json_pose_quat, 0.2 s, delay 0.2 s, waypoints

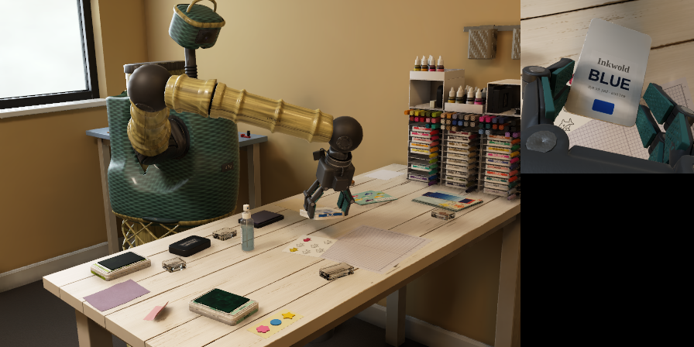R 747 -234 85, -35 20 -92, 58 81 -5, 83. Base. Camera 1506 -1471 542, -60 76 -24, 79 61 -3
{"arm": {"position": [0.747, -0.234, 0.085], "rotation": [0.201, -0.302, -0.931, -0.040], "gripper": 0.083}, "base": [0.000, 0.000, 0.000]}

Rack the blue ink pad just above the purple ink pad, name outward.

{"arm": {"position": [0.735, -0.084, 0.092], "rotation": [0.131, -0.487, -0.860, -0.070], "gripper": 0.072}, "base": [0.000, 0.000, 0.001]}
